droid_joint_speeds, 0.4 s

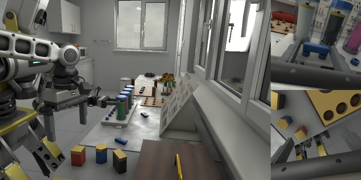R joints 129 58 -125 123 -74 79 -106, 361 -239 181, 0 0 -100, -30 -95 0, 110. L joints -23 -3 51 108 106 -49 -89, 336 441 46, 100 -1 1, -1 -100 0, 68. Torso joints 326. Base. Camera 615 -695 420, -14 96 -24, 99 15 3

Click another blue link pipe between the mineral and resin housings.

[0.00, 0.00, 0.00, 0.00, 0.00, 0.00, 0.00, 0.00, -0.10, 0.06, -0.02, 0.30, -0.15, 0.12, 0.35, 0.38, 0.000, 0.000, 0.000, 0.000]
